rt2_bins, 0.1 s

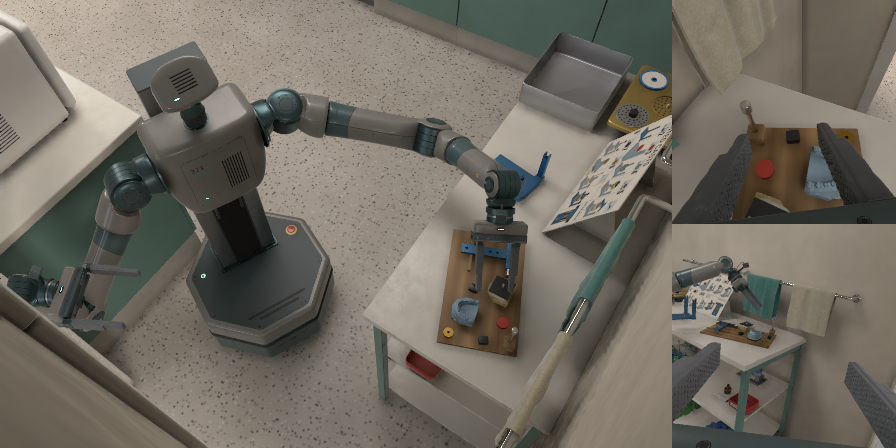R 392 -351 297, 56 82 -8, 83 -56 3, 128. L 786 450 172, 60 -43 -67, -56 -83 4, 68. Base. Camera 1214 -120 1551, -49 20 -85, 49 87 -8

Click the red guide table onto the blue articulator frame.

0 128 128 128 128 128 128 0 132 132 115 131 133 130 120 128 128 128
